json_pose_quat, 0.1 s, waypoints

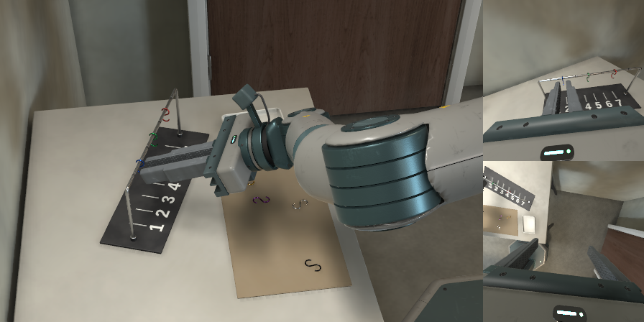R 557 -459 355, 0 0 -100, 0 -100 0, 128. L 725 -47 98, 85 -32 -41, -35 -94 0, 15. Camera 703 870 927, -9 -74 -67, -99 13 -1
{"right": {"position": [0.557, -0.459, 0.355], "rotation": [0.001, -1.000, 0.000, 0.001], "gripper": 0.128}, "left": {"position": [0.725, -0.047, 0.098], "rotation": [0.098, 0.827, -0.147, 0.534], "gripper": 0.015}}

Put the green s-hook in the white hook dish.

{"right": {"rotation": [0.000, -1.000, 0.000, 0.001]}, "left": {"position": [0.716, -0.044, 0.100], "rotation": [0.103, 0.826, -0.146, 0.535]}}
